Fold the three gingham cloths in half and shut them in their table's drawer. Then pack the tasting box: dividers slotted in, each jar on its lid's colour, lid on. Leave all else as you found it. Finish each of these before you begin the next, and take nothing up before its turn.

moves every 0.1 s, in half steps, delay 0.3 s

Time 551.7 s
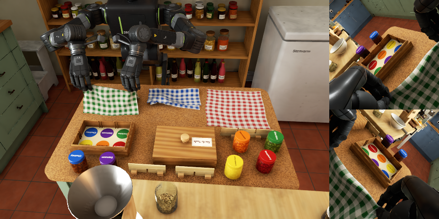C541 R411658466500600501517501401000t517544622i523559626m503556625r488552622l472553609e355638542 L456657461500600500536500593000t516451619i522447625m504448624r487452622l472450609e528637523

R494476487 L498474485
R494478487 L497478486
R496480488e510480495 L497482489
R498484492 L499484490
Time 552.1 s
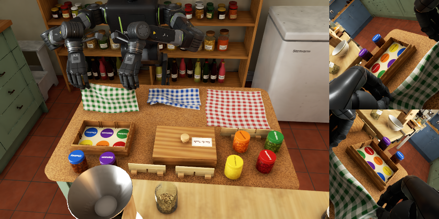C541 R410654463500600501517501401000t517544622i523559626m503556625r488552622l472553609e357636541 L456653458500600500536500593000t516451619i522447625m504448624r487452622l472450609e525634522

hold
R500494500
L499498502
hold
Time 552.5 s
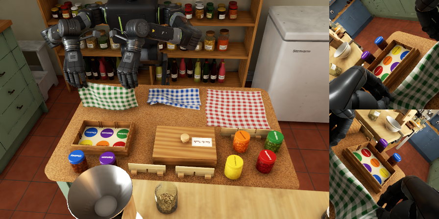C541 R409650460500600501517501401000t517544622i523559626m503556625r488552622l472553609e358633540 L455650455500600500536500593000t516451619i522447625m504448624r487452622l472450609e523632522

R501498503
hold
hold
hold
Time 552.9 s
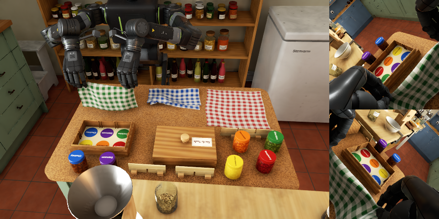C541 R409650460500600501517501401000t517544622i523559626m503556625r488552622l472553609e358632540 L455649455500600500536500593000t516451619i522447625m504448624r487452622l472450609e522631522

hold
hold
R496496491 L499498490
R493494477500502500500 L498498477
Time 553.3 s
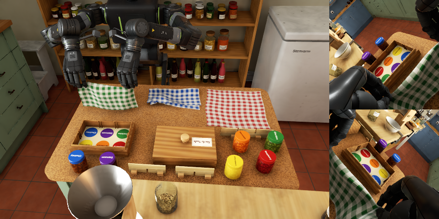C541 R409650460500600500517500401000t517544622i523559626m503556625r488552622l472553609e358632540 L455649455500600500536500593000t516451619i522447625m504448624r487452622l472450609e522631522

R491492461 L494496464
R490494456500502500500 L494496456498498499500
R490494459500502500500 L493496458
R490494468 L493496465498498499500
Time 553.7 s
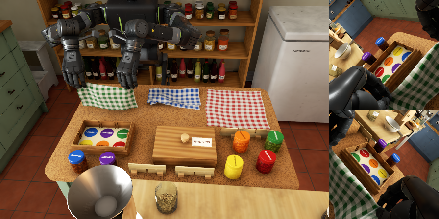C541 R408650458500600501517501401000t517544622i523559626m503556625r488552622l472553609e360632539 L455649453500600500536500593000t516451619i522447625m504448624r487452622l472450609e521631522

R492494479498504499500 L495496478
R496498488497504501500 L497498489
R497502498496504500500 L500502500497498501500
R499508509493504500500 L502508508494496501500
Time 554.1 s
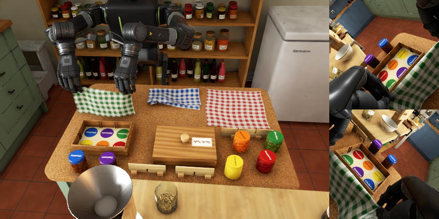C541 R406649450500600501515501401000t517544622i523559626m503556625r488552622l472553609e366629537 L454649445500600500535500594000t516451619i522447625m504448624r487452622l472450609e514629521

R499518521491504499500 L504518519491496504500e537520502
R504526528487502499500 L505526526488496504500
R503528533487502499500 L506528532488498504500
R504526531488500497500 L504526531488500504500
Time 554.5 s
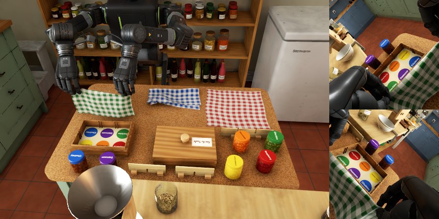C541 R406650449500600499513499401000t517544622i523559626m503556625r488552622l472553609e365630537 L453650443500600499534501594000t516451619i522447625m504448624r487452622l472450609e513629520

R503522530489500498500 L504524531490500505500
R503522530489500498500 L505524529490500505500
R504522531489500498500 L504522531491500504500
R501522532491500499500e470520521 L504522531491500504500
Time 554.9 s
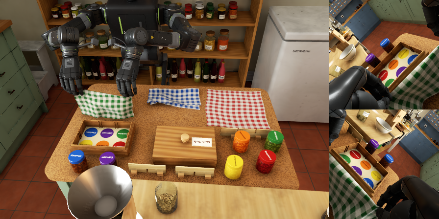C541 R406655453501600490511490401000t517544622i523559626m503556625r488552622l472553609e357637541 L454655448498600491533510594000t516451619i522447625m504448624r487452622l472450609e522635522

R504520531491500499500 L501520532491500504500
R504520531491500499500 L504520531491500504500
R504522531489500498500 L504522531491500504500
R501522532489500498500 L505520529491500504500
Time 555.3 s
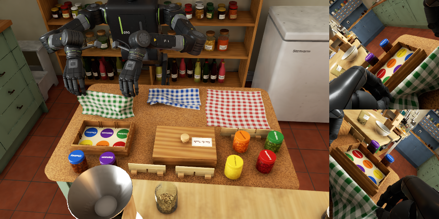C541 R407660459502599484511483402000t517544622i523559626m503556625r488552622l472553609e351642545 L455660453495599484532517593000t516451619i522447625m504448624r487452622l472450609e529640524

R501520532489498498500 L504520531491500504500
R503522533491498499500 L504520531491500504500
R504522531491500499500 L503522533491500504500
R504522531489500498500 L504522531491500504500
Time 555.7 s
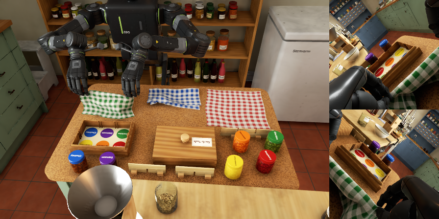C541 R407664464503597477511477403000t517544622i523559626m503556625r488552622l472553609e346646549 L455664458492597478532523592000t516451619i522447625m504448624r487452622l472450609e535645526

R504520531489500498500 L504522531489500503500
R501520532488500500500 L504520531489500503500
R503520533488500500500 L503520533491500504500e522516514
R503520533489500498500 L505520534491500504500
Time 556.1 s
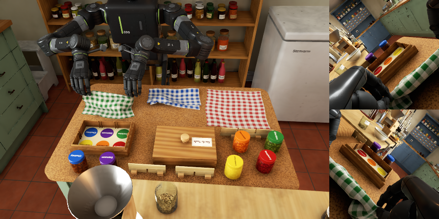C541 R408668469504596471511470405000t517544622i523559626m503556625r488552622l472553609e342651553 L456668464490595472531530590000t516451619i522447625m504448624r487452622l472450609e539649529

R503518533491500499500e485516521 L505518534491500504500
R503514533491500499500e486512519 L505516534491500504500
R505514534491500499500e485514521 L505514534491500504500
R506516536489500498500i497482493e487518520 L504514535491500504500
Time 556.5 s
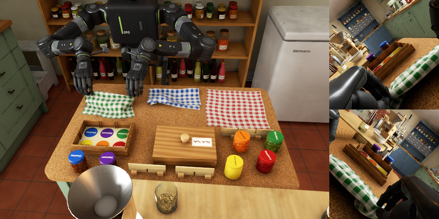C541 R408672475505593464511463408000t517544622i523559626m503556625r488552622l472553609e338655557 L456672469488593465530537588000t516451619i522447625m504448624r487452622l472450609e544653532

R504514535489500498500 L504514535492500502500
R503514537491500499500 L504514535492500502500
R504508535493500500500m501492497 L506510536492500502500
R506506536493500500500 L506506536493500503500
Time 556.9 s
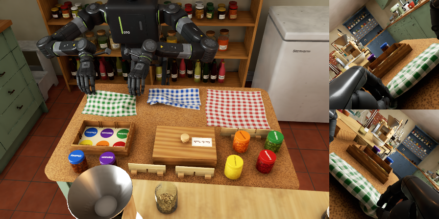C541 R409675480505591458511457410000t517544622i522559626m503556625r488552622l472553609e336658561 L457675475486590459529543585000t516451619i522447625m504448624r487452622l472450609e547657535

R506504536 L506504536
R503502537496500500500t502524488r500499500l500499500 L504502535497500501500
R503500537 L503500537497500501500
R504500535m501492496 L504498535497500501500
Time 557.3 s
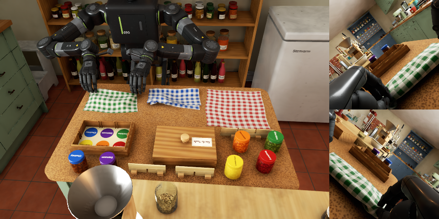C541 R410677487506588453510452413000t516544622i521559626m504555625r488552622l472553609e334661565 L458677482485588455529548583000t516451619i522447625m504448624r487452622l472450609e550660538

R504498531i499481492 L504500531
R504498524 L504498524
R500498514
L501498506
